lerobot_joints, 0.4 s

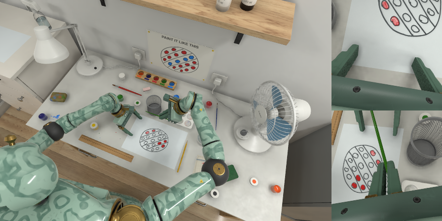R joints 101 53 -87 82 -83 91 -104, 576 -229 867, -10 62 -78, 98 18 2, 5. L joints 70 5 -56 78 100 -99 -14, 536 -87 766, -11 -54 -84, -98 20 0, 96. Torso joints 180. Base. Camera 192 -323 1700, 45 9 -89, 22 -98 1
{"right_j1.pos": 101.1, "right_j2.pos": 53.0, "right_j3.pos": -86.8, "right_j4.pos": 82.3, "right_j5.pos": -82.5, "right_j6.pos": 91.0, "right_j7.pos": -103.8, "right_grip.pos": 4, "left_j1.pos": 69.7, "left_j2.pos": 5.1, "left_j3.pos": -56.3, "left_j4.pos": 78.2, "left_j5.pos": 100.1, "left_j6.pos": -98.7, "left_j7.pos": -14.4, "left_grip.pos": 87, "t1.pos": 179.6, "forward.pos": 0.0, "left.pos": 0.0, "turn_left.pos": 0.0}

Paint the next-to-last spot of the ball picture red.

{"right_j1.pos": 101.6, "right_j2.pos": 49.6, "right_j3.pos": -92.1, "right_j4.pos": 96.4, "right_j5.pos": -89.5, "right_j6.pos": 96.8, "right_j7.pos": -116.1, "right_grip.pos": 0, "left_j1.pos": 69.5, "left_j2.pos": 4.9, "left_j3.pos": -56.5, "left_j4.pos": 77.6, "left_j5.pos": 99.6, "left_j6.pos": -98.6, "left_j7.pos": -14.7, "left_grip.pos": 87, "t1.pos": 179.3, "forward.pos": -0.1, "left.pos": -0.1, "turn_left.pos": 0.0}
